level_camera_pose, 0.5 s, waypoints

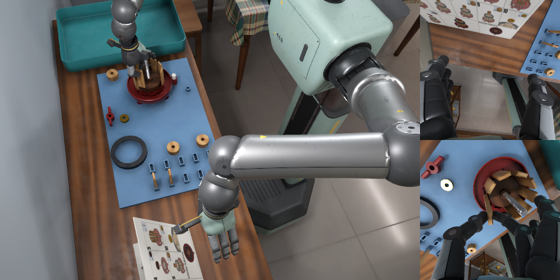R -222 991 852, 5 99 12, 35 -13 93, 3, tips 0 -11 145, 23 78 145, 0 9 147, -23 78 145. L 42 836 235, 0 100 0, -40 0 92, 126, tips 0 76 145, 23 -74 147, 0 -74 147, -23 -74 147. Base. Camera 1183, 4 87 49, 100 -4 0
R445748463505599512535487593003t500500500i500500500m500500500r500500500 L510709309500600500460500592126t500500500i500500500m500500500r500500500 B500500500

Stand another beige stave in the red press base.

R444751463505599513535487593000t500507497m500487494r500501500 L510709308
